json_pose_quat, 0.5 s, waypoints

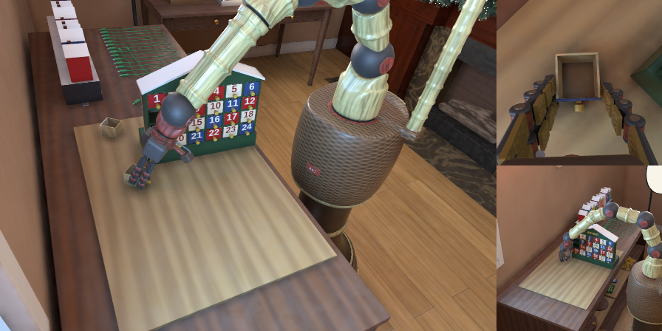R 710 -262 49, 19 -37 -91, -88 -47 1, 54. Camera 1095 444 778, -58 -48 -65, -70 70 11
{"arm": {"position": [0.710, -0.262, 0.049], "rotation": [0.114, 0.836, -0.504, 0.182], "gripper": 0.054}}

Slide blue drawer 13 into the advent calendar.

{"arm": {"position": [0.710, -0.262, 0.062], "rotation": [0.115, 0.834, -0.508, 0.180], "gripper": 0.043}}
